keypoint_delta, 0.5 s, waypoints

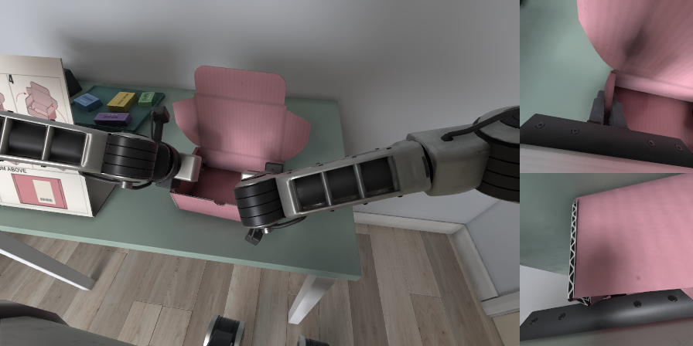R 45 401 317, 22 68 70, -97 8 22, 12. L -153 399 352, 14 79 60, 97 1 -23, 9. Base. Head 12 50. Camera 434, 0 76 64, 100 0 0

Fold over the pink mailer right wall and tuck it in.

R498518499518500493498504498 L499499501496500501513500497 B500500500 E500500
